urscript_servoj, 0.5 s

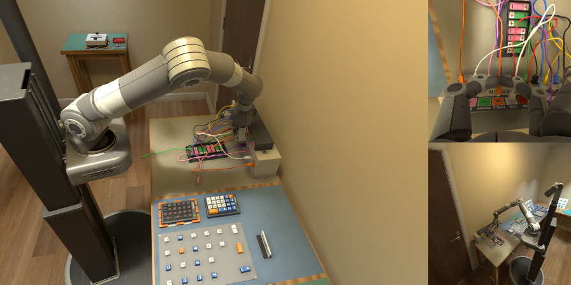R joints 37 51 51 98 -56 61 -69, 628 26 956, -1 13 -99, 17 98 12, 0, tips 0 -12 159, 30 126 155, 0 8 161, -30 126 156. Torso joints 825. Base. Camera 150 -727 1716, 33 66 -68, 92 -39 7
servoj([0.6465, 0.8944, 0.8903, 1.7083, -0.9743, 1.0626, -1.1978])
rq_move(255)
set_thumb([0.000, -0.012, 0.159])
set_index([0.030, 0.126, 0.155])
set_middle([0.000, 0.008, 0.161])
set_ring([-0.030, 0.126, 0.156])
set_torso([0.825])
set_base([0.000, 0.000, 0.0000])

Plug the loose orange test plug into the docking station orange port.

servoj([0.6670, 0.9782, 0.9159, 1.5915, -0.9261, 1.1561, -1.3488])
set_thumb([0.000, 0.002, 0.149])
set_index([0.030, 0.126, 0.156])
set_middle([0.000, -0.015, 0.145])
set_ring([-0.030, 0.125, 0.156])
